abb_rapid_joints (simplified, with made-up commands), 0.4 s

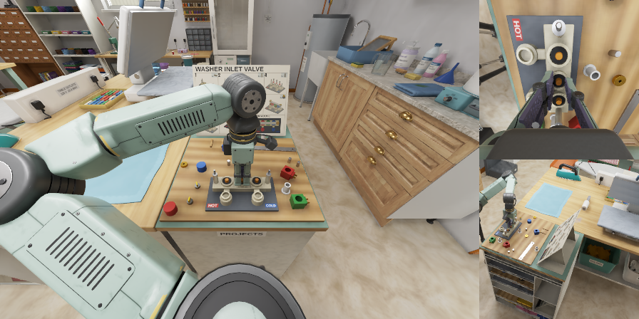R joints -69 109 65 127 59 97 26, 557 -8 68, 1 0 -100, 100 0 1, 20. Torso joints 560. Base. Head 0 43. Camera 239 0 435, 73 0 -68, 0 -100 0
MoveAbsJ [-68.8,109.5,64.7,127.2,59.4,96.6,25.5], v10, fine, tool0;
g_MoveTo 20.4;
Set_torso [560.4];
Set_base [0.0,0.0,0.0];
Set_head [-0.1,43.0];

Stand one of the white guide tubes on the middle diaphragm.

MoveAbsJ [-67.0,111.1,63.7,121.6,58.2,99.2,28.0], v80, fine, tool0;
g_MoveTo 40.4;
Set_base [0.0,0.1,0.0];
Set_head [-0.2,43.0];
